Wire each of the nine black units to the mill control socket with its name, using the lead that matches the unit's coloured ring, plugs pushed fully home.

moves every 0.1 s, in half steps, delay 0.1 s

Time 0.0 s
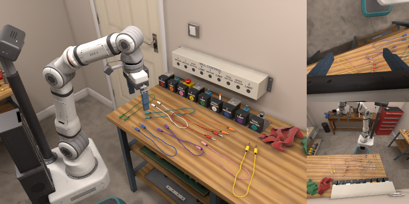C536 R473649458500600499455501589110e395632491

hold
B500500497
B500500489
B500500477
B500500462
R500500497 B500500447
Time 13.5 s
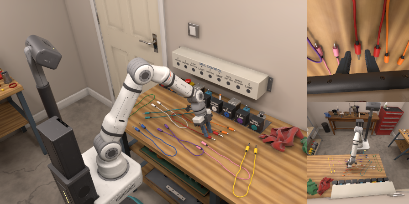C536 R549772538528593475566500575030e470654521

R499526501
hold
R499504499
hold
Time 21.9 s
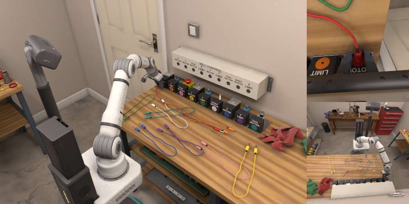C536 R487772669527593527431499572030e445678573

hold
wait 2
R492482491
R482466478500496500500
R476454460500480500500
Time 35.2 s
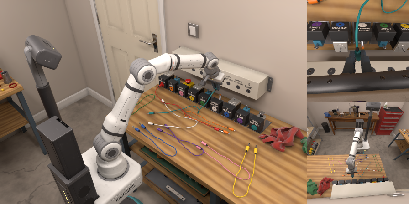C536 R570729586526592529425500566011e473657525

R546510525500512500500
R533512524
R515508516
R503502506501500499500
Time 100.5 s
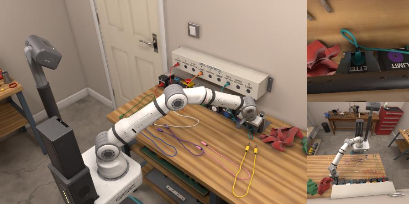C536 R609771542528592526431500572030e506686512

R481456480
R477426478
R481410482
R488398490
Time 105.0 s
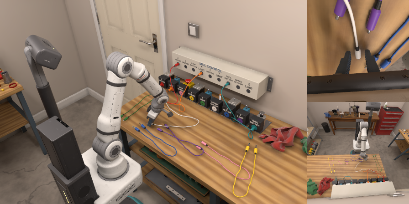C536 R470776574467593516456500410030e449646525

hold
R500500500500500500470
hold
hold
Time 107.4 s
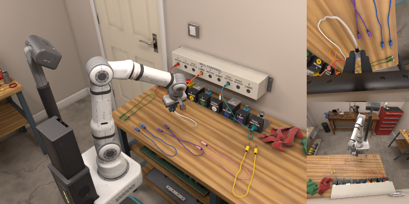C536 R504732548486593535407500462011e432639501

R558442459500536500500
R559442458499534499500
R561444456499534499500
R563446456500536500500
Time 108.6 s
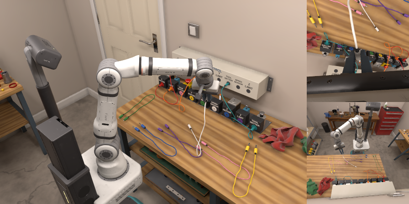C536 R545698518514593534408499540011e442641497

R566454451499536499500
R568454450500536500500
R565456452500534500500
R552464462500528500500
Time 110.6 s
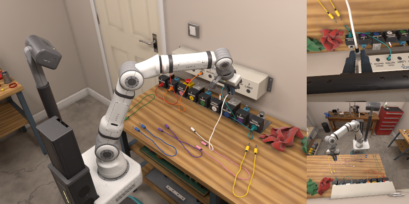C536 R573697527529592527431500572011e463647501

R524546587504500496500
R523546586
R522544587503500497500
R522546587503500497500
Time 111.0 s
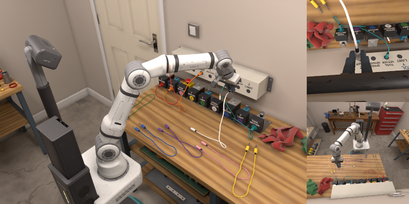C536 R578707546530591529431500572011e468650507

R522546587504500496500
R523544586
R523546586503500497500
R523550580503500497500
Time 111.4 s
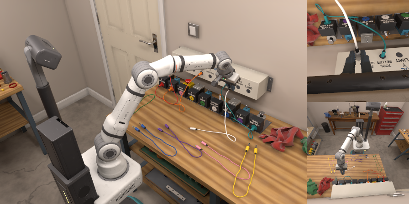C536 R583717565532589531431500572011e475656515

R520554561
R520556542
R522546529501500499500
R522528523
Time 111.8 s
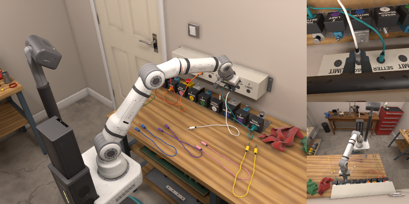C536 R587729577533589532431500572011e482663522

R515512513
hold
hold
hold
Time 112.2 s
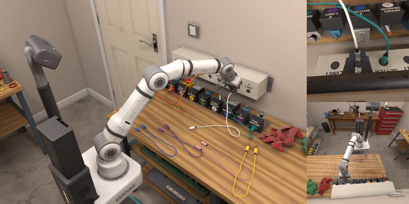C536 R590731580534588532431500572011e485666524

R504498504
R508496509499502499500
R510498510
R508498509
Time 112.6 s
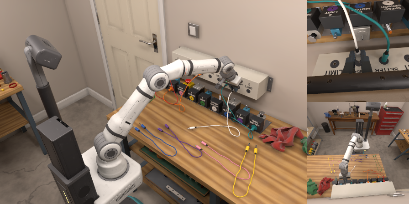C536 R591731581534588532431501573011e486667525

R510500507
R508498509
hold
hold
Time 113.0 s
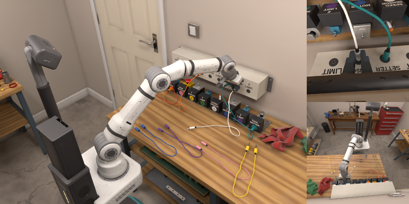C536 R593731582534589531431501573011e488669526

hold
R508498509
R514500515
R516500517
R516500517
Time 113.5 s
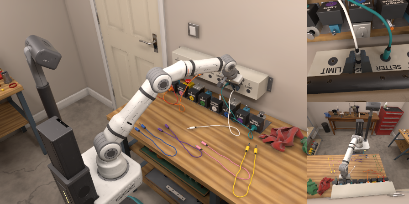C536 R594731583534589531431501573011e489671527

R515500516
R512500513
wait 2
R514500515
R515500516
R516500517
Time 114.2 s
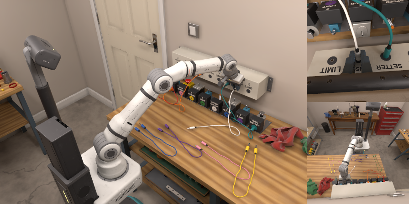C536 R594731584533589530431500573011e491673528

hold
hold
R511500512
R505500506
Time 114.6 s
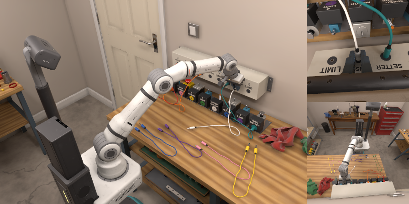C536 R594731584532590530431500573011e491674528

R501500501
R497498497
R496498496
hold
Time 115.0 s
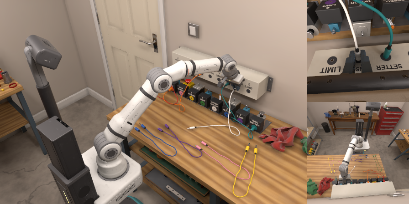C536 R594731584534588531431501573011e489671527

hold
R496498496499500501519
hold
hold
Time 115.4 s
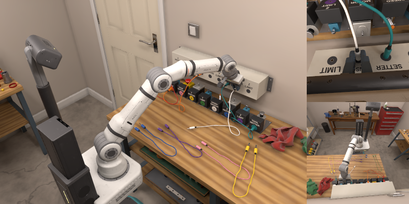C536 R594731584535588531431501573015e489671527

hold
hold
hold
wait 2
R486482488
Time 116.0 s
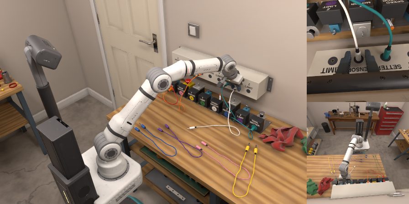C536 R594731583534589531431501573030e489671527

R472466474
R452458455
R438468443501498501500
R425480436501488501500
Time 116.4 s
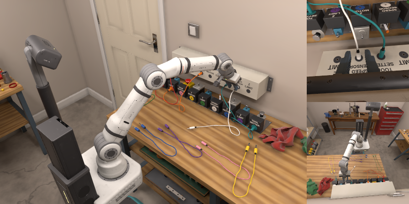C536 R587725577534589531431501573030e483664523

R421492440499474501500
R432500463499456501500
R448502486499444501500
R458504496497438503500
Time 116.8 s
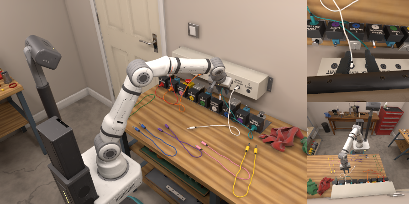C536 R571723566526589538416501555030e470653514

R458502499497436503500
R458504499499436501500
R459508497499436501500
R458510496497438500500
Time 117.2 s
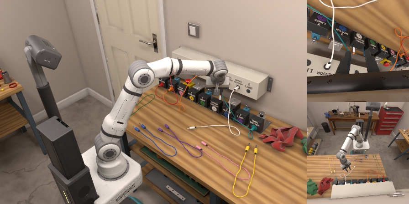C536 R562724566505590544401500511030e472653513

R458512496497438500500
R456512495497436500500
R459514492497436500500
R459514492497438500500
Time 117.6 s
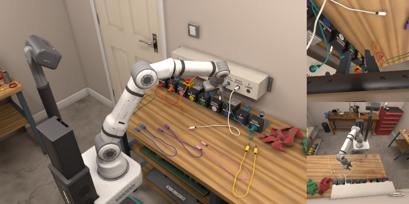C536 R553727565485591539406500465030e474655514

R459514492499438499500
R459514492499438499500
R461514490499438499500
R461514490499438499500
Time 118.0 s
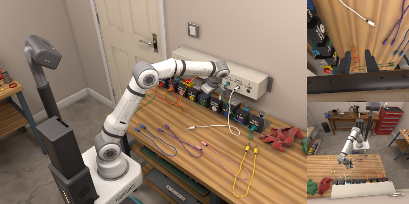C536 R545730563471592528432500427030e476656516

R462514489499436499500
R463514490499436499500
R463516490499438499500
R463528490500438497500
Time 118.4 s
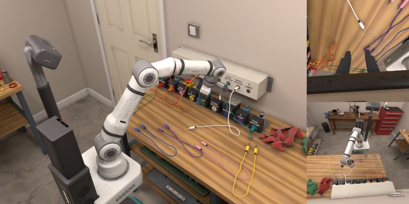C536 R537733561462592510473500404030e475657519

R465546489500440497500
R475574491499454499500
R485596495499470499500
R493604498500484500500
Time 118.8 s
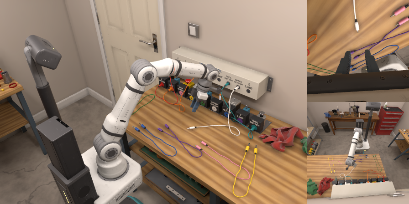C536 R530746559463593495511499401030e474657523

R497596500
R499576499
R500552500
R500524500
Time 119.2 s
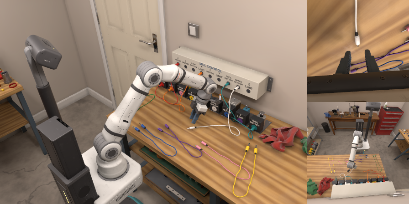C536 R529764559463592494516500401030e479662526

hold
hold
hold
R500514500
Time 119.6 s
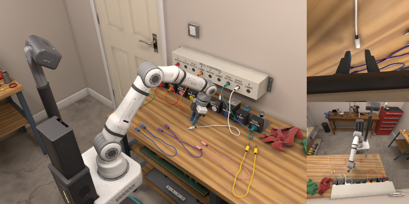C536 R529766559463593494516500401030e480663527

R500528500500498497500
R500536500
R499534499
R499530499
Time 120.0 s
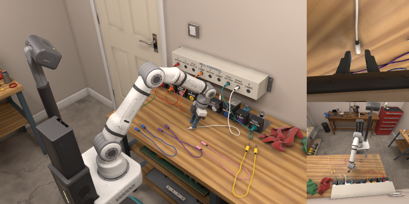C536 R529772559464593493517500401030e481664528

R500524500
R500512500
R500504500
hold
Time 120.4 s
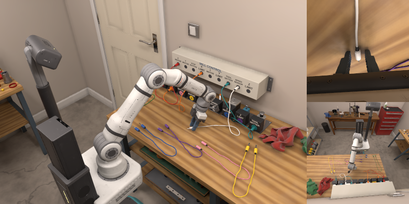C536 R529776559464593493517500401030e483666528

R500500500500500500470
hold
hold
hold
hold
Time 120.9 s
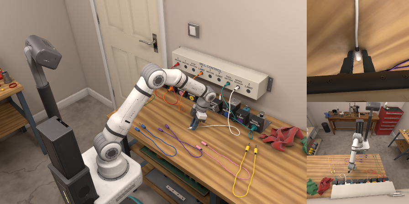C536 R529776559464593493517500401014e483666529

hold
hold
hold
hold
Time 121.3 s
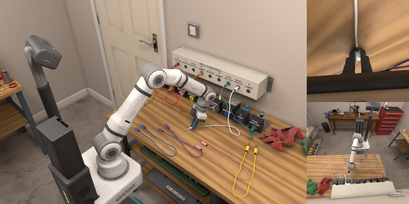C536 R529776559464593493517500401011e483666529

hold
R500474500
R500446500
R499420499
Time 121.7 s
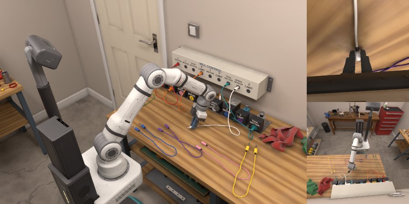C536 R529773559464593493517500401011e483666528

R499408499
R500400500
R499398501500502503500
R501400504500512503500
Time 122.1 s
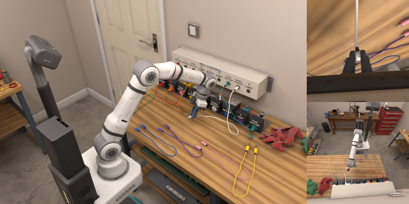C536 R529753559464593494517500401011e476659525

R505406509500524500500
R511428514500540500500
R515456519500552500500
R518476522500556500500
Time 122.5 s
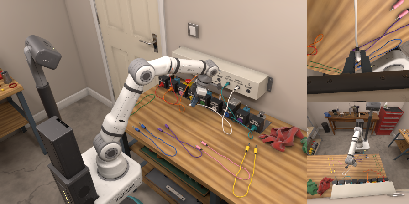C536 R531735561463593502494500400011e472655521

R516484523500558500500
R518486522501558501500
R519488520501558501500
R519488520500558500500
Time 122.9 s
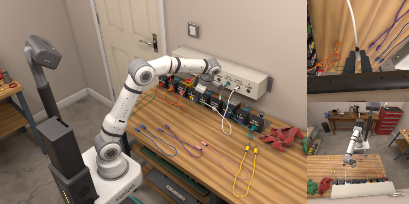C536 R535732566467593517453500412011e471655519

R518488522500556500500
R519488520500556500500
R519488518500558500500
R519486518500558500500
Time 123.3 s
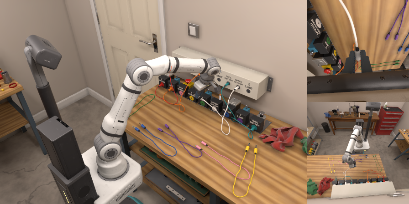C536 R539730570477593529421500439011e470653518

R522486518500558500500
R522488518499558499500
R519488518499558499500
R519488518500556500500
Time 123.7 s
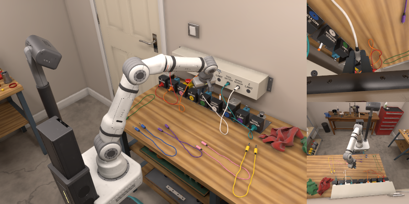C536 R544727574492593536402500478011e466651516

R521488516500556500500
R522492515500558500500
R522492515500558500500
R521494513500558500500
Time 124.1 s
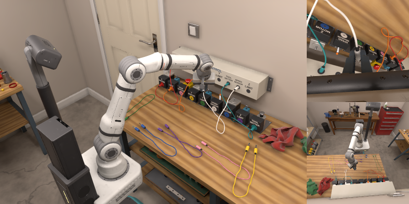C536 R548725578508593537402500521011e462649516

R521498513499558499500
R521514513499558499500
R521534513500556500500
R517566509500542500500
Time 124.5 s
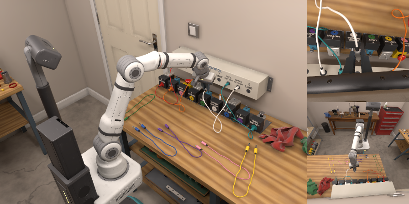C536 R553726581523593530419501559011e460649518

R510588505500528500500
R504600502
R501602501
R500602500
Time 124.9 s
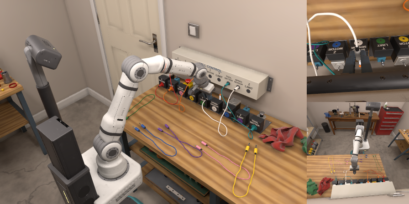C536 R555745582527593526431500572011e465652523

R501598501
R507588504
R511574512
R518552519
